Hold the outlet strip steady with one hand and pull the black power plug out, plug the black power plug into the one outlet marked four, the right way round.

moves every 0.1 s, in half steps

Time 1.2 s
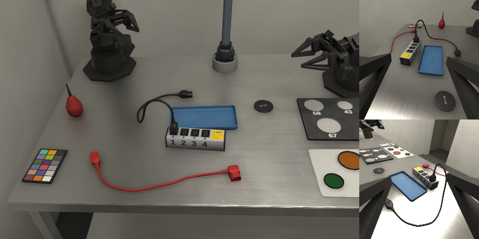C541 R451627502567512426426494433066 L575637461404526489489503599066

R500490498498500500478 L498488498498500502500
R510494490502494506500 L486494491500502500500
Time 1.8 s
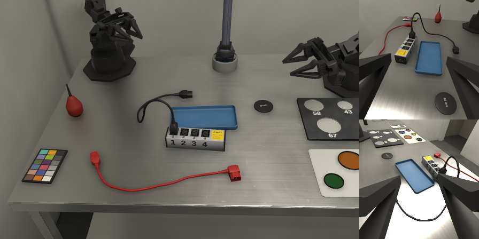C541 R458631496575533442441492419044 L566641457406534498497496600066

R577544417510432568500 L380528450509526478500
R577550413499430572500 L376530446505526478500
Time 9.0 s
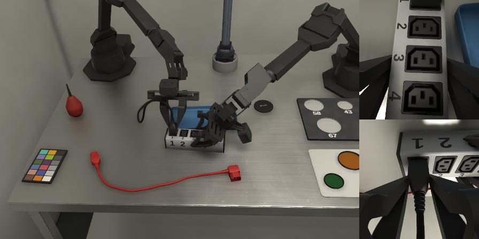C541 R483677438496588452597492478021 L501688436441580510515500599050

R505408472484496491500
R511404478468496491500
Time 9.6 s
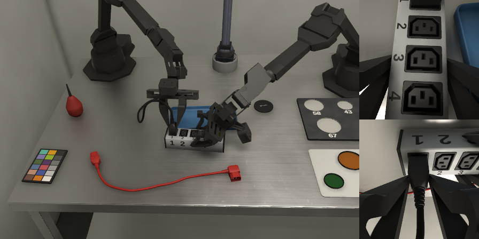C541 R483674437498588453597492479023 L501689436441580510516500599050

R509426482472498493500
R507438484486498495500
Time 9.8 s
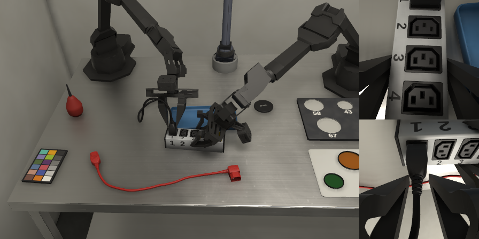C541 R483673436497586448597491478024 L501689436441580510516500599050

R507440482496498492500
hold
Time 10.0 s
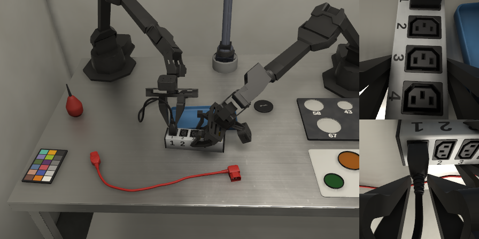C541 R482673436497586450597491479019 L501689436441580510516500599050

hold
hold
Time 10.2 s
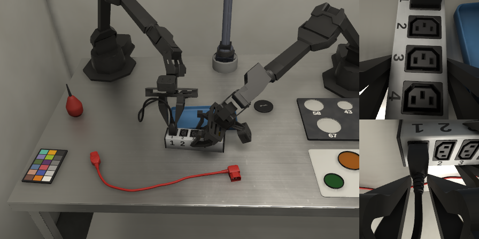C541 R483673436497587451597491478019 L501689436441580510516500599050

R503460484492500496515
R500478490496502498500
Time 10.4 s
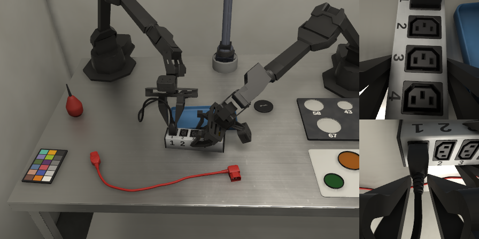C541 R483673437497587452597491478023 L501689436441580510516500599050

R498490494498504498500
R498496494500506496500
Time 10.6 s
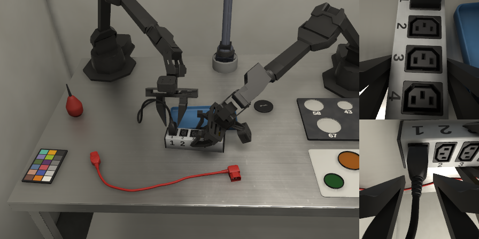C541 R483674437497588452597491478034 L501689436441580510516500599050

R498502496502508496500
R500506498504508496500
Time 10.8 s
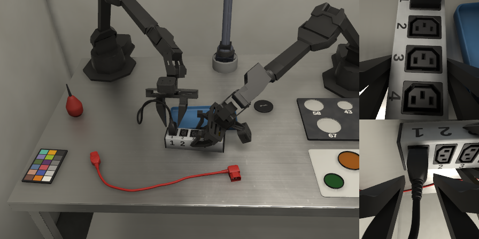C541 R483675437497588453597491476034 L501689436441580510516500599050

R500506498504506496500
R502500496502506496500
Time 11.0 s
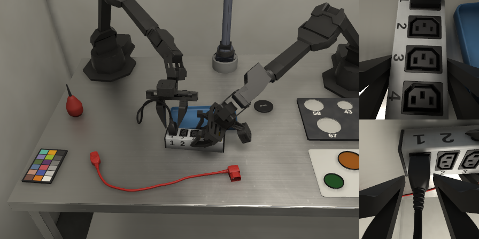C541 R482677438496589455596492475034 L501689436441580510516500599050

hold
hold
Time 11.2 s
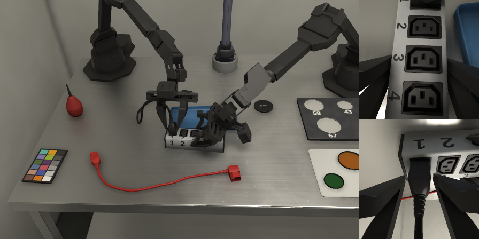C541 R482678438496590457596492474034 L501689436441580510516500599050

R502484490
hold
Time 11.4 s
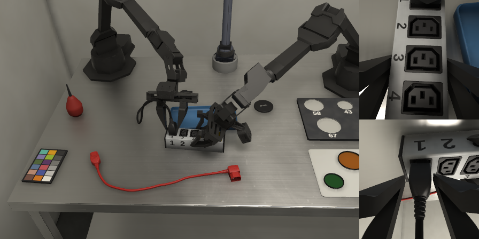C541 R482678439496590457596492473034 L501689436441580510516500599050

R504482490496500496496
R512478492494498496500
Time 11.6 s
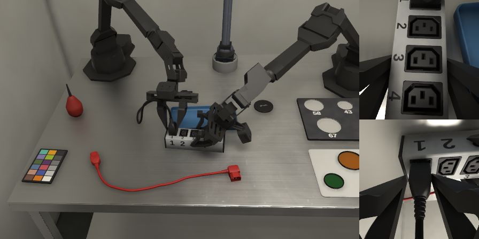C541 R482678439496590457596492473030 L501689436441580510516500599050

R520476493492494496470
R520476493
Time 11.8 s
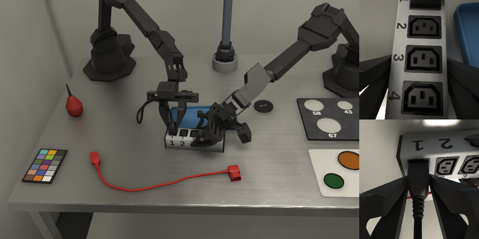C541 R483678438496590456596491474022 L501689436441580510516500599050

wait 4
R513444486488494496500
R511418476482494495500
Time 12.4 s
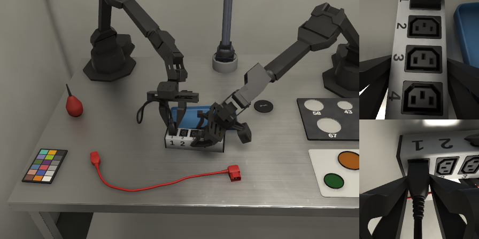C541 R483678438496590456596491474021 L501689436441580510516500599050

R503414468488496494500
R497414462490496494500
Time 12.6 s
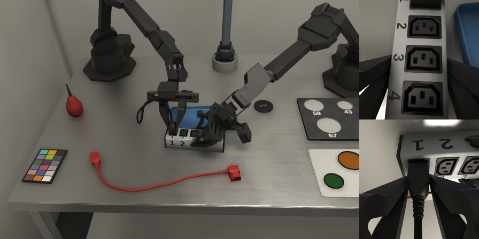C541 R483678439496590457597492475021 L501689436441580510516500599050

R503408466474496495500
R511404468458496495500
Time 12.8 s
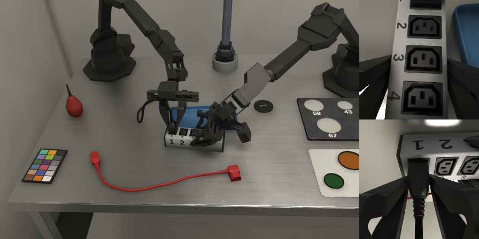C541 R483677439496591458597493476021 L500688436440580510516500599050

R505412464470498493500
R499416464492500490500
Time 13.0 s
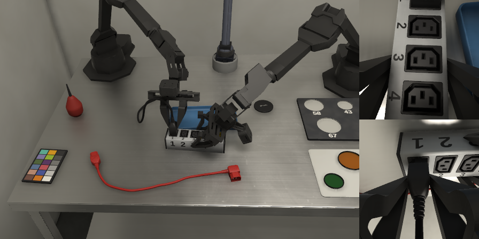C541 R483676438495588452597492476021 L501689435441580509515500599050

R503418474486498491500
R507422482472500491500
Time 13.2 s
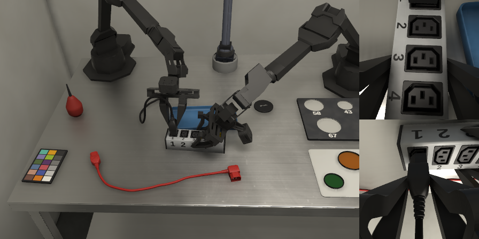C541 R483673436497588453597491477021 L501689435441580509515500599050

R506444488484500493500
R504460492504500494500
